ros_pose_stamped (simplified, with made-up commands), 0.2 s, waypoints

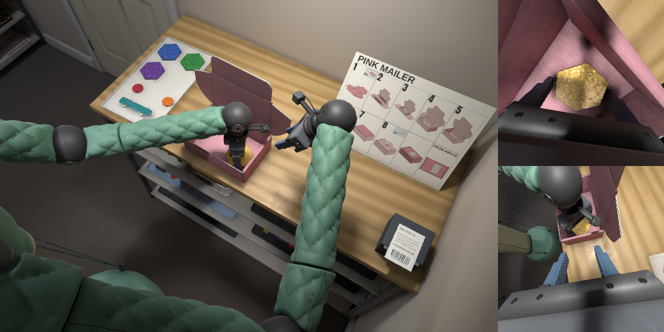R 741 -411 228, -3 57 -82, 100 -2 -6, 50. L 731 -254 15, 0 0 -100, -88 -47 0, 98. Base. Camera 216 -646 1095, 40 28 -87, 54 -84 -2
right_pose: {position: {x: 0.7407, y: -0.4107, z: 0.2281}, orientation: {x: -0.686, y: -0.662, z: -0.196, w: 0.229}}
right_gripper: {position: 0.0496}
left_pose: {position: {x: 0.7311, y: -0.2540, z: 0.0150}, orientation: {x: -0.858, y: 0.513, z: 0.000, w: 0.000}}
left_gripper: {position: 0.0978}
base: {forward: 0.0000, left: 0.0000, turn_left: 0.000}

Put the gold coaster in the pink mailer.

right_pose: {position: {x: 0.7410, y: -0.4108, z: 0.2277}, orientation: {x: -0.686, y: -0.662, z: -0.196, w: 0.229}}
left_pose: {position: {x: 0.7310, y: -0.2536, z: 0.0531}, orientation: {x: -0.861, y: 0.509, z: -0.002, w: 0.001}}
base: {forward: 0.0001, left: 0.0000, turn_left: 0.000}
